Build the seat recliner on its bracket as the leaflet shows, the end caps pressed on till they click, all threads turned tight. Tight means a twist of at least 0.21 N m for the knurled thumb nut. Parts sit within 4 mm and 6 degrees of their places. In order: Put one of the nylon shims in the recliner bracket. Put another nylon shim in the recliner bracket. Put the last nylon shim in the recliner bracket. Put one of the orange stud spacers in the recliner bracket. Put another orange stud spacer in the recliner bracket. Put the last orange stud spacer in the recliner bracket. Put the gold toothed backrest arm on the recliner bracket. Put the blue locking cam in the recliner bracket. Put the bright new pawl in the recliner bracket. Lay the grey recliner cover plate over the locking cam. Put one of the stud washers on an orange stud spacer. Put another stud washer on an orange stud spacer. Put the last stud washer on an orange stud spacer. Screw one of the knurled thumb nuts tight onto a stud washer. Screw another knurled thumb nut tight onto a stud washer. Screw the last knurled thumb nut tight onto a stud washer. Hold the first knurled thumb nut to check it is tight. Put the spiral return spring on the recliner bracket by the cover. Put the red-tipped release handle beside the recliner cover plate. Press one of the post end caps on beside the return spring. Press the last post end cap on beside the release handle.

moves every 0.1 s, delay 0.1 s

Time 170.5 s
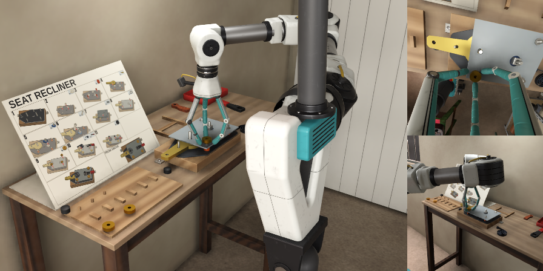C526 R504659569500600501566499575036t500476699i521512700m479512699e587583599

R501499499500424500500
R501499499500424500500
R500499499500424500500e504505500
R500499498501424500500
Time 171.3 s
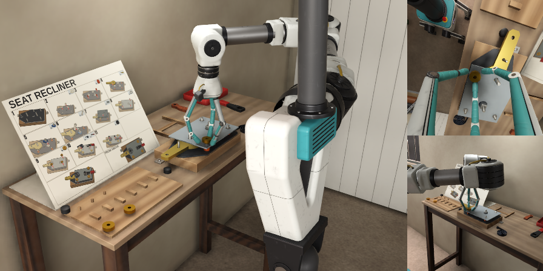C526 R504659570499600500419499559035t500476699i520512700m479512699e588585599

R500499499500428500500t500504500i496497500e502503499
R500499499500448500500t500504500m503498500
R500499498501475500500t500505499i493496498m506496498
R500499498501512500500t500512496i484491494m515491495
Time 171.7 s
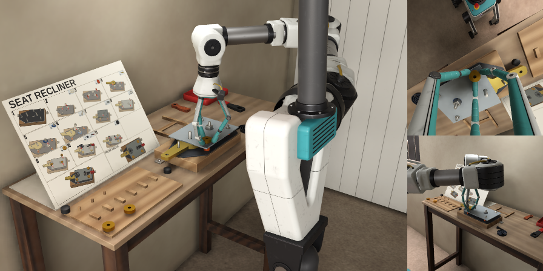C526 R504659569499600500400499501026t500480699i517510700m483510699e588585599

R500499498500542500500t500514495i482489493m517490494
R500499499500562500500e503500500
R500498499500572500500i483491493
R500498498500575500500m515489494
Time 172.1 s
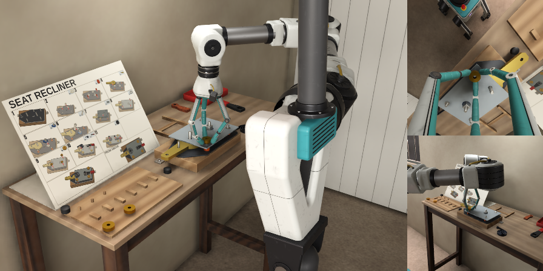C526 R504659570499600501415499552023t500482698i516508699m485510699e588585599

R500499498500576500500i482492493e501496499
R500499498500576500500t500514495i480490492m517487492
R501498498500576500500t500512497i482492494m515489494
R501498498500576500500
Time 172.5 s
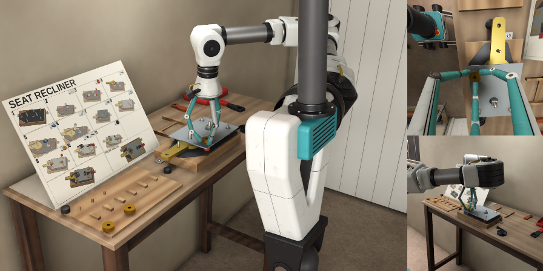C526 R504659570500600501481499598023t500482698i515509699m485510699e587584599

R501498498500576500500m515488494e502497499
R500499498500576500500t500511496
R500499498500576500500t500513496i481490493m516487493
R500499498501576501500t500514495i479488491m518486492e503497499
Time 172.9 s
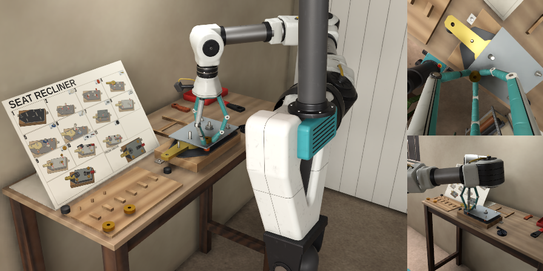C526 R504659570501600501560499580023t500482698i516510699m485510699e587583599

R500499498501576501500t500515495i477487490m520485491
R500498498501576500500
R500498498500576500500t500516494i476488490
R500498498500576500500m520484491e505499500
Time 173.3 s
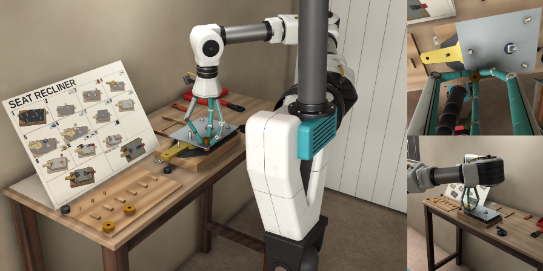C526 R504659570501600501600499509023t500482698i516509699m485510698e587582599

R500498498500576501500
R500498498500576501500t500517494i475487489m521484490e505496498
R500499498500576501500i476486489
R499498498500576500500m521483490
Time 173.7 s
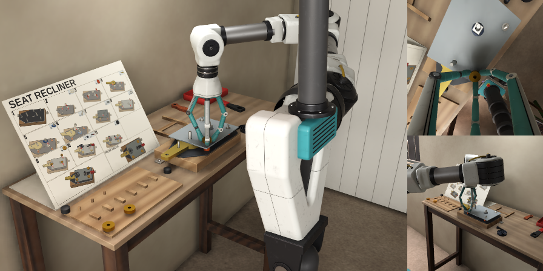C526 R504659570501600500574499432023t500482698i515510699m486510698e587581598

R499498498500576500500
R499498499500576500500e505497499
R499498499500576500500
R500498499501576500500
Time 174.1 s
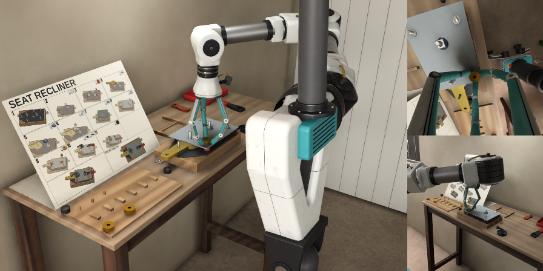C526 R504659569500600499499499400023t500482698i515509699m486509698e588580598

R500498499501576500500
R500498499501576500500e504498499
R500498499500572501500t500516495i479487491m518485492
R500498499500553501500t500518494i476486490m520483490
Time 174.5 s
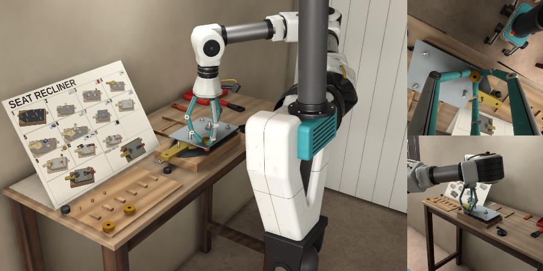C526 R504659569500600500426500433023t500482698i515509699m485509698e588579598

R500498499500531500500
Rt500512496i484490494m513487494
Rt500513496i483489493m514487493
Rt500512496i484490494m513488494
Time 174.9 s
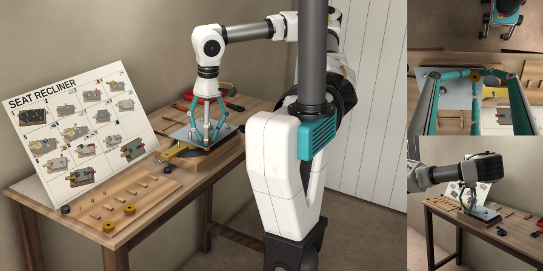C526 R504659569499600500411499455023t500481698i515509699m485509698e588579598

hold
Rt500509498i488493496m510491496
R501498499500499500500t500503499i496498499m503497499
R501499499500494500500t500499500i500501500m499500500
R501499499500475500500t500499500i501501500m499500500e503502500
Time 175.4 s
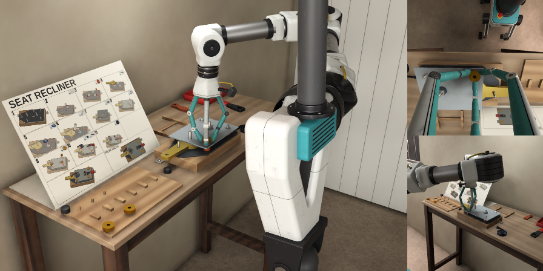C526 R504659569499600500411499453026t500480698i517510699m484510699e588579598

R500499499500453500500t500498500i501501500m499500500
R500499499500437500500t500498500m499501500
R500499498500429500500e502504501
R500499498500426500500
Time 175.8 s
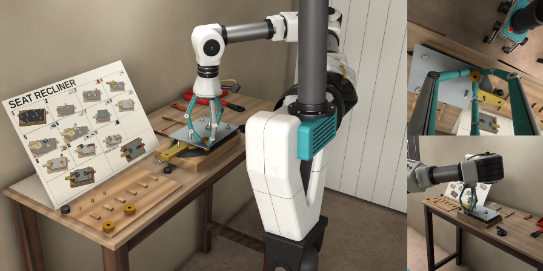C526 R504659570500600499451499413030t500478699i517511699m482511699e588580598

R500498498501424500500t500501500
R500498499501424500500e502504501
R500499499500424500500i502501500m499500500
R500499498500424500500t500499500i503501500m498501500
